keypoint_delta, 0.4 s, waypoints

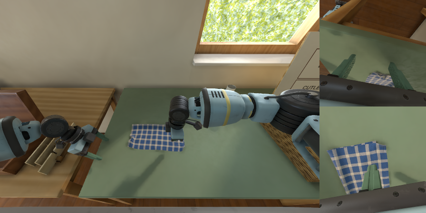R 71 480 263, 1 100 -1, 0 -1 -100, 0. L -271 496 221, 48 88 0, -1 0 100, 80. Base. Head 0 45. Camera 530, 0 70 71, 100 0 0

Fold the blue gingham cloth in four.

R528531491498500500498500500 L500500500 B500500500 E501500
